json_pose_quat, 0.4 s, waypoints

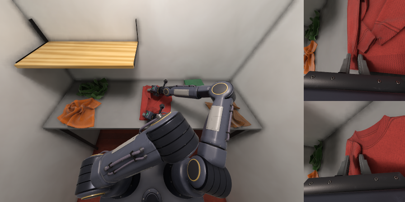R 655 15 831, 54 63 -55, 10 -70 -70, 24. L 416 46 827, 55 55 -63, -9 -71 -70, 18. Base. Head 0 52. Camera 48 -1 1469, 61 0 -79, 0 -100 0
{"right": {"position": [0.655, 0.015, 0.831], "rotation": [0.379, -0.879, 0.066, -0.281], "gripper": 0.024}, "left": {"position": [0.416, 0.046, 0.827], "rotation": [0.352, -0.890, 0.152, -0.248], "gripper": 0.018}, "base": [0.000, 0.000, 0.000], "head": [0.000, 0.908]}

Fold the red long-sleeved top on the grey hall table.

{"right": {"position": [0.655, 0.014, 0.831], "gripper": 0.028}, "left": {"position": [0.415, 0.045, 0.826], "rotation": [0.353, -0.889, 0.152, -0.248], "gripper": 0.028}, "head": [0.002, 0.906]}
